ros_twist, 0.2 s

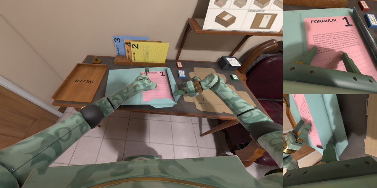R 508 -256 53, 12 73 -67, -7 -67 -74, 0. L 616 -92 45, 61 -30 -73, -43 -90 0, 80. Base. Head -3 54. Camera 150 -4 572, 58 -3 -81, -5 -100 0

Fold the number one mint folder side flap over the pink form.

right_twist: {linear: {x: -0.001, y: 0.007, z: -0.066}, angular: {x: 0.00, y: 0.00, z: 0.00}}
right_gripper: {position: 0.000}
left_twist: {linear: {x: 0.000, y: 0.000, z: 0.000}, angular: {x: 0.00, y: 0.00, z: 0.00}}
left_gripper: {position: 0.080}
cmd_vel: {linear: {x: 0.000, y: 0.000}, angular: {z: 0.00}}
head: {pan: 0.00, tilt: 0.00}
